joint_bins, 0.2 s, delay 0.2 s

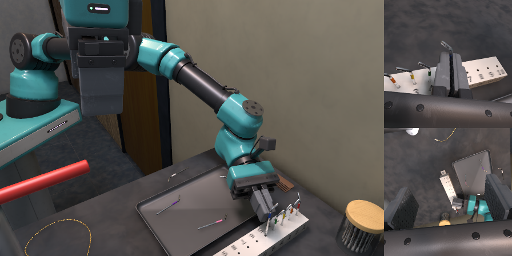R joints -16 52 33 -24 105 -40, 753 -216 400, -9 -10 -99, -79 62 1, 94. L joints -6 77 36 70 33 78, 936 -14 83, 64 -72 -26, -75 -67 0, 2. Camera 992 -433 530, -40 75 -53, 88 47 0

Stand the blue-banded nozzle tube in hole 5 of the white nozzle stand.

128 128 128 128 128 128 254 128 128 129 130 128 126 1
